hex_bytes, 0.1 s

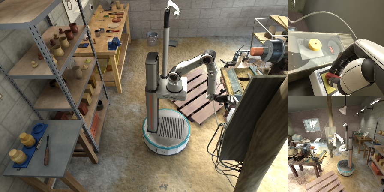R 658 1138 881, -4 0 -100, 66 -75 -3, 8, tips 21 50 176, 32 78 176, 9 81 177, -14 61 79, -31 59 72. Base. Camera 1387, -4 72 69, 100 5 0

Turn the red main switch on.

800800800800800800FFF800800800800800800800800800800800800800800800800800800
